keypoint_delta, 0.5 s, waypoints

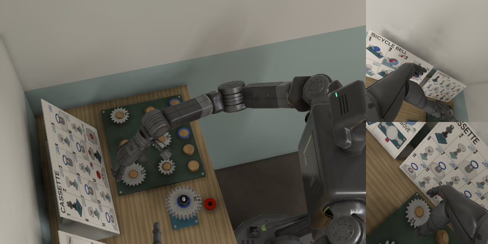R -149 1637 814, 0 100 0, -87 0 -50, 96, tips 15 -10 123, 24 104 125, 7 104 125, -10 40 66, -22 39 59. L -93 1288 443, -35 34 87, 79 -39 47, 96, tips 15 12 123, 21 -106 124, 4 -106 125, -13 -107 122, -28 -104 102. Base. Camera 1703, 1 85 52, 100 -1 0

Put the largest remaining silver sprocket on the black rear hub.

R501537501499501501499500501t500500500i500500500m500500500r500500499l500500499 L500500500500500500500500500 B500500500
